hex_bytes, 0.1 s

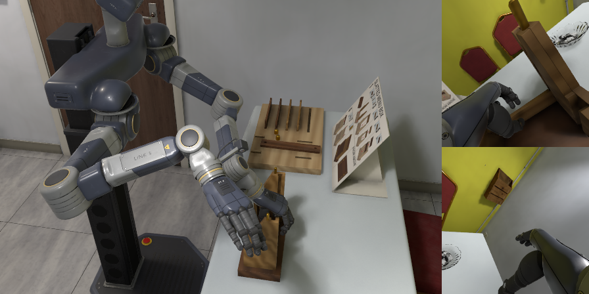R 31 708 661, 21 91 -36, 47 -42 -78, 96, tips 15 -12 123, 21 106 124, 4 106 125, -13 107 122, -28 104 102. L 134 995 964, 7 100 -3, -98 7 21, 28, tips 15 -25 124, 24 -68 126, 6 -68 125, -10 -40 66, -21 -39 59. Base. Camera 1084, -2 58 81, 100 3 0

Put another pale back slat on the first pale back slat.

8008008008008008000008008008008008008008008008008008008008008008008027F7727800800800B48800800800800800800800800800800800800800800800800800800
